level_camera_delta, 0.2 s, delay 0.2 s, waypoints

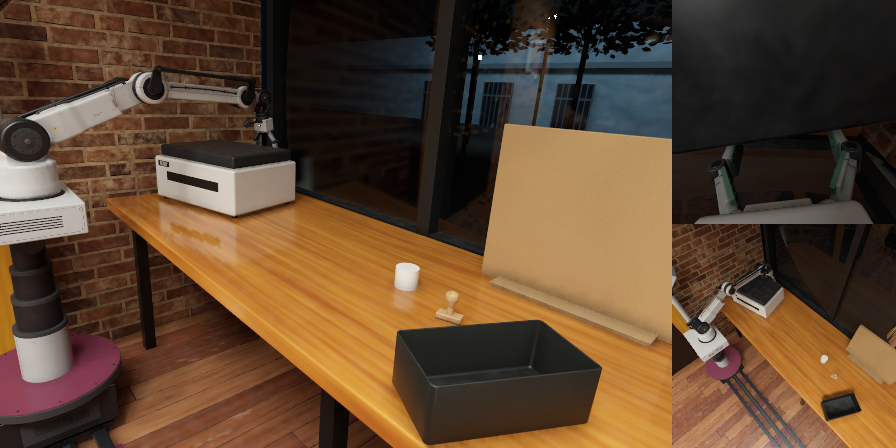R -318 296 2085, 10 98 14, -82 0 58, 113. Base. Camera 519, 1 30 96, 100 -5 0

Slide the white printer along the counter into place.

R493494484501507500501 B500499500
